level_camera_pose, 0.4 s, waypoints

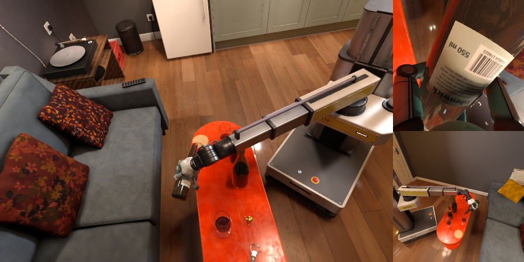R -207 968 525, -62 77 11, -75 -63 21, 26, tips 0 -42 145, 5 8 138, -6 9 138. Camera 1150, -10 77 63, 99 13 0
R448742381438577511425437521026t500500500i500500500m500500500

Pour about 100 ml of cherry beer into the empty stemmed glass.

R447741382436576512428436527011t500535487i483485487m518484487
